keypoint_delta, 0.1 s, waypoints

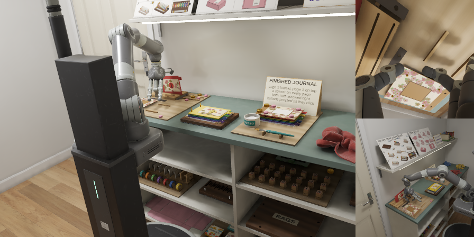R -173 560 1800, -3 100 -9, -14 -9 -99, 37, tips 0 -34 170, 30 117 164, 0 26 167, -30 120 162. Base. Camera 1435, -4 37 93, 99 11 0

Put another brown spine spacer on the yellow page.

R484500518506503523495498477t500491498i500510492m500516504r500505495 B500500499
